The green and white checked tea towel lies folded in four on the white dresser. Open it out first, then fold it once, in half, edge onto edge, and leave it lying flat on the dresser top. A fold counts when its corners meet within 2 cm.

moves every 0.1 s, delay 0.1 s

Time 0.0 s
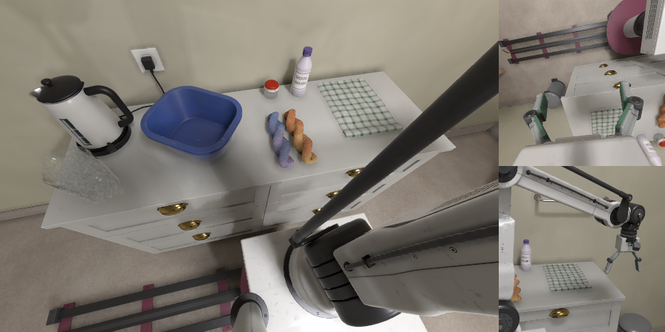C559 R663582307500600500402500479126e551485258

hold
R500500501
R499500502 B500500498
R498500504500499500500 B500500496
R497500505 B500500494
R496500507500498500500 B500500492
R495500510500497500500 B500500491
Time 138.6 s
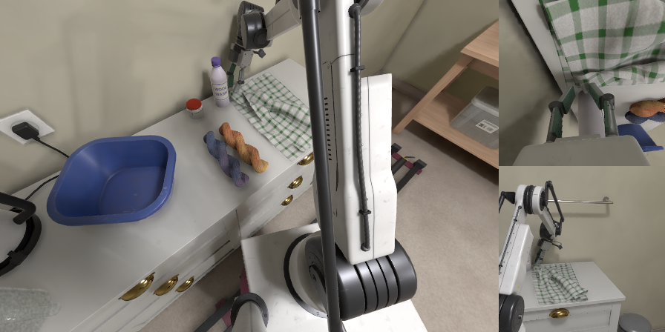C559 R483631428471593477562500422030e527518333

R520469493501500498500
R533468485503500496503
R545473475504500494500
R553481466505500493500
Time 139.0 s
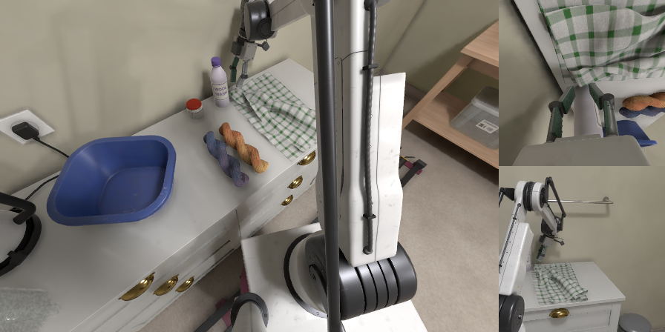C559 R486624427472593478562500422030e529513328

R554489456506500493500
R552495447506500492500
R548501441506500492500
R545504436506500491500
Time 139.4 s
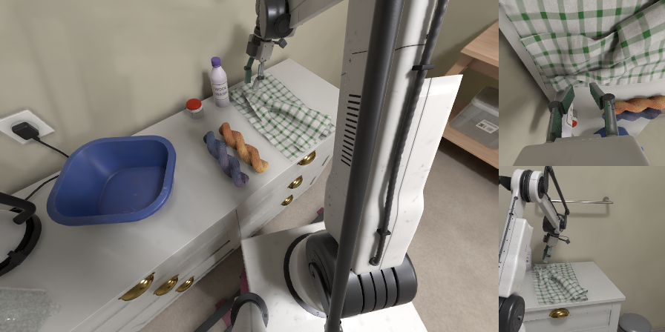C559 R504618414479596484562501422033e536502314

R543506435506500491500
R543507433506500491500
R542507433506500492500
R541507434506499492500
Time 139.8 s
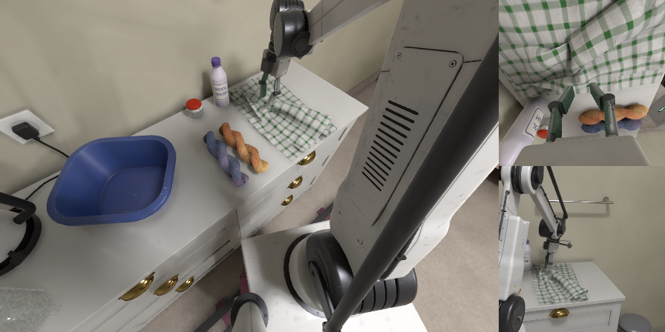C559 R518620394488599491562501421033e540492296

R540507436505499492500
R537507441505500492503
R530506452504500494503
R522504464503500495503
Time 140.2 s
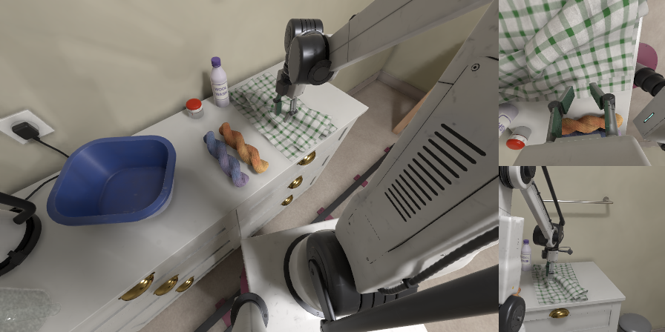C559 R530622374496600498562501422033e543487277

R513502479
hold
hold
hold
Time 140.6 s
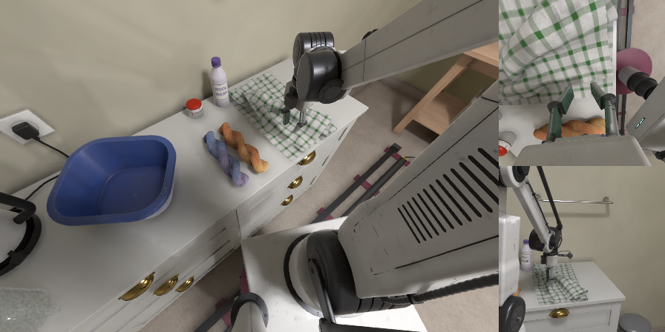C559 R536623365500600501562501422036e544485269

hold
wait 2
R499509503
R498518505
R498526507
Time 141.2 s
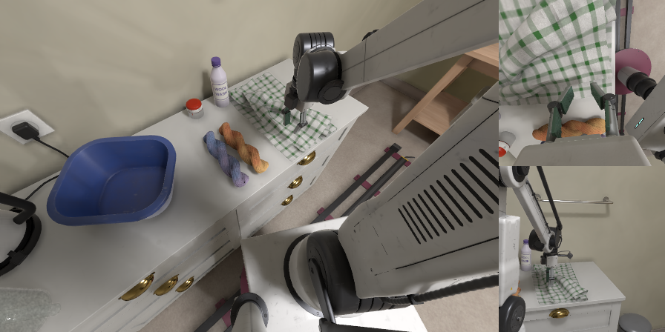C559 R536623364500600500562500422036e544486269

R498529506
R498528504
R499525503
R499522502
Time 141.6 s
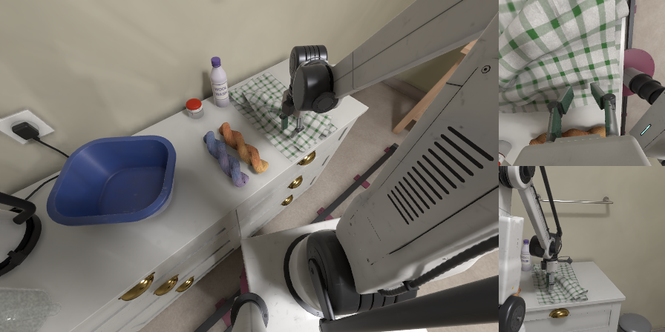C559 R535632366500600500562500422036e543487279

R500519501
R500514500
hold
hold
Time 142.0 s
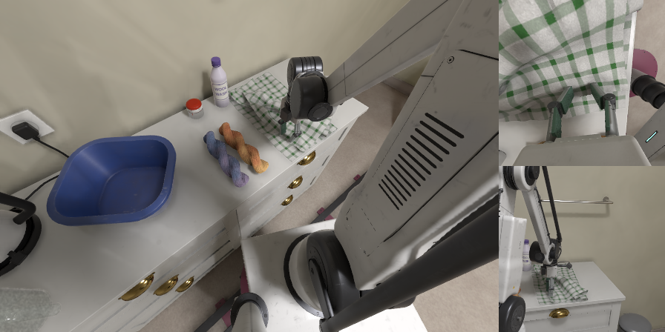C559 R535638367500600500562500422036e543489286

R500502500500500500497
R500502500500500500496
R500502500500500500508
hold
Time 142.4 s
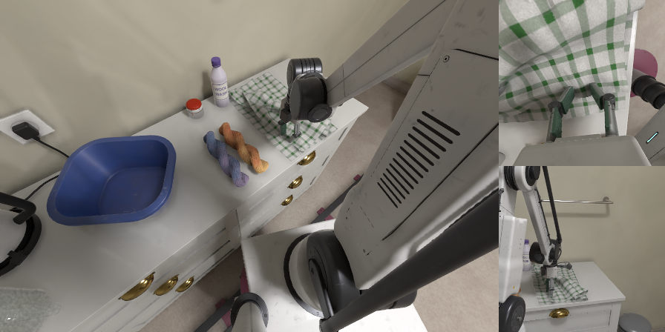C559 R535638367500600500562500422032e543489287

hold
hold
R500501500500500500493
hold
hold
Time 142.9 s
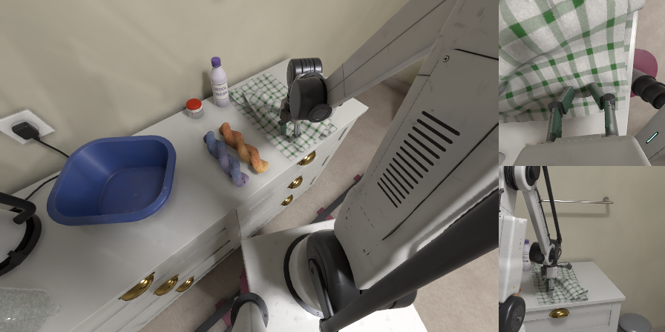C559 R535638367500600500562500422034e543489287

hold
R500501500500500500493
hold
R499501501
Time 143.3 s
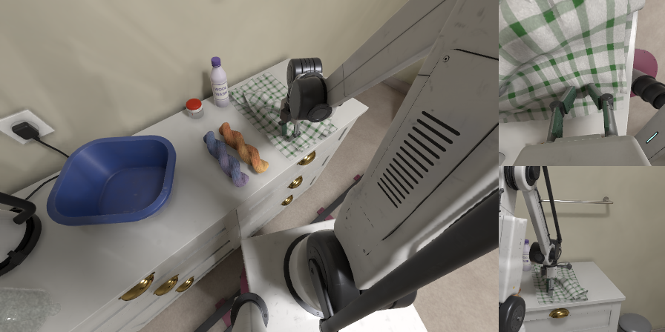C559 R535638367500600500562500422021e543489286

hold
R500501500500500500493
R500501500
R500501500
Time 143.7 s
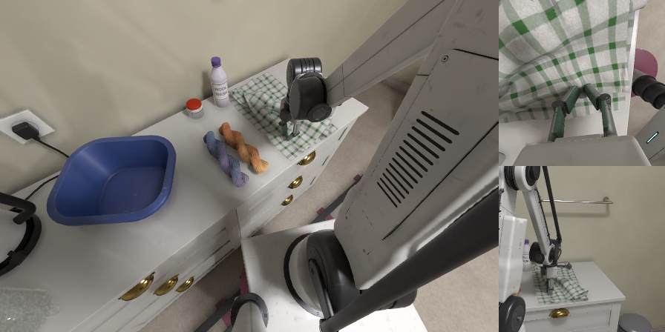C559 R535638367500600500562500422014e542489287

hold
R500501500500500500494
hold
hold
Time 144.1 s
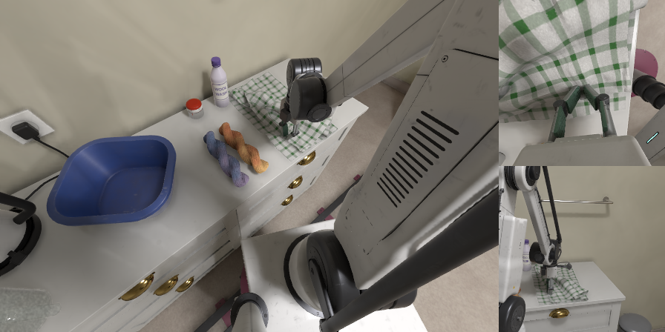C559 R535639367500600500562500422006e542489287

hold
R500501500500500500495
hold
R499500501
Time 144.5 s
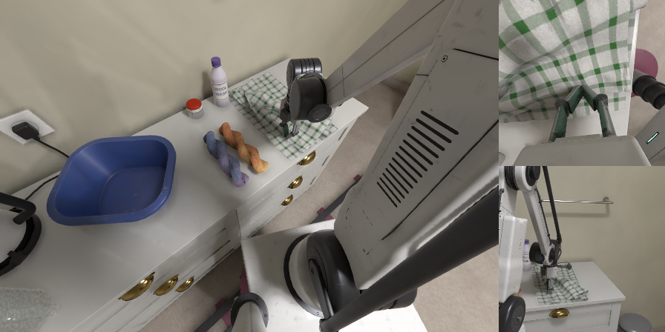C559 R535639367500600500562500422000e542489287

hold
hold
R500500500
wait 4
R501496498
